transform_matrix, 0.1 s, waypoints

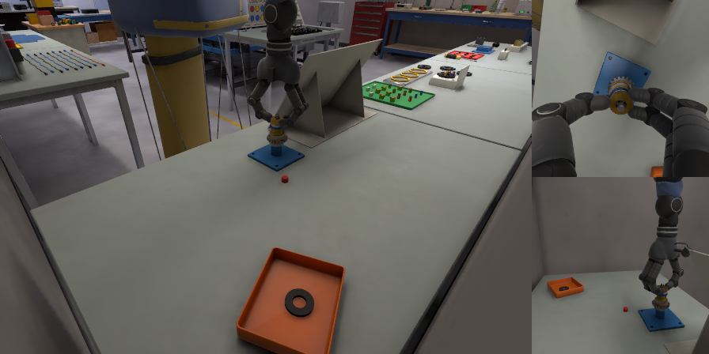R 518 -436 108, 0 0 -100, 100 -6 0, 25, tips 0 -26 158, 15 21 159, -15 22 160. Base. Camera 772 -1141 425, -31 77 -55, 93 38 0
matrix: 0.061 0.998 -0.002 0.518 0.998 -0.061 0.002 -0.436 0.002 -0.002 -1.000 0.108; gripper: 0.025; thumb: 0.000 -0.026 0.158; index: 0.015 0.021 0.159; middle: -0.015 0.022 0.160
base: 0.000 0.000 0.000

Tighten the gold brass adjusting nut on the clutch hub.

matrix: 0.046 0.999 -0.003 0.518 0.999 -0.046 0.003 -0.436 0.003 -0.003 -1.000 0.107; gripper: 0.010; thumb: 0.000 -0.019 0.156; index: 0.015 0.017 0.158; middle: -0.015 0.016 0.158
base: 0.000 0.000 -0.001
